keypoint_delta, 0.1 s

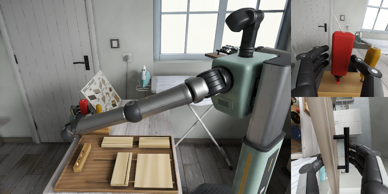R 551 330 1396, -93 2 -37, -2 -100 0, 47, tips 0 -34 145, 23 31 146, 0 31 146, -23 31 147. L -375 563 1032, 5 0 100, 100 -1 -5, 58, tips 0 39 145, 23 -36 147, 0 -37 147, -23 -36 147. Base. Camera 725, -1 42 91, 100 2 0

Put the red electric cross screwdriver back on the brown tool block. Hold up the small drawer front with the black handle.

R500499500500486499501515499t500537485i500479494m500479494r500480495 L499497484505500500496500500t500500500i500499500m500500500r500500500 B500500500
